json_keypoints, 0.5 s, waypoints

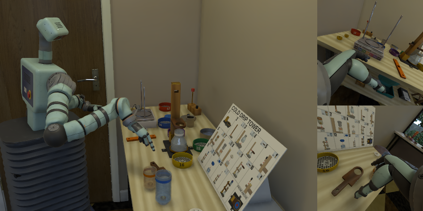R 271 -593 946, 32 0 -95, 2 -100 1, 61, tips 13 -11 103, 13 89 104, 6 37 62. L 334 -22 876, 8 -92 -39, -99 -13 11, 81, tips 13 10 103, 18 -89 104, 3 -90 105. Base. Camera -366 -1604 1570, 53 77 -35, 82 -57 0
{"right": {"points": [232.6, -592.7, 1059.2, 270.5, -552.2, 945.4, 272.3, -633.0, 945.9], "thumb": [12.6, -10.6, 103.0], "index": [12.8, 89.0, 103.8], "middle": [5.6, 36.8, 62.4]}, "left": {"points": [324.2, 88.3, 923.0, 284.1, -28.4, 881.8, 383.2, -15.4, 871.1], "thumb": [12.7, 10.3, 103.3], "index": [17.8, -89.0, 104.3], "middle": [3.4, -89.5, 105.2]}, "base": [0.0, 0.0, 0.000]}

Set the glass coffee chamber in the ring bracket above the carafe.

{"right": {"points": [142.4, -663.4, 1040.8, 208.0, -641.9, 934.6, 182.7, -718.6, 934.1], "thumb": [12.7, -10.7, 103.0], "index": [12.9, 88.7, 104.0], "middle": [5.6, 36.9, 61.6]}, "left": {"points": [323.9, 88.2, 923.0, 283.9, -28.6, 881.9, 383.0, -15.5, 871.1]}, "base": [0.1, 0.0, 0.000]}
